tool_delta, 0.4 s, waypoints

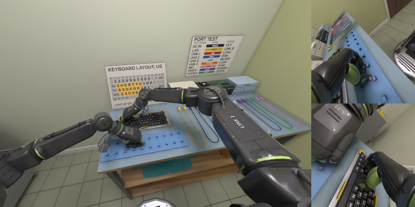R -145 502 404, 0 100 1, -98 0 -18, 15, tips 17 26 106, 17 68 108, 7 44 74, -10 41 66, -22 39 60. L -105 519 271, 0 100 -1, -99 0 -11, 4, tips 18 -33 106, 18 -59 108, 7 -45 63, -11 -42 56, -22 -42 51. Base. Camera 515, 0 64 77, 100 0 0

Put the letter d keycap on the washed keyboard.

R499502502501494517499t500500500i500500500m500500500r500500499l500500499 L500500501500500500496t500495498i501507497m500500500r500500500l500500500 B500500500
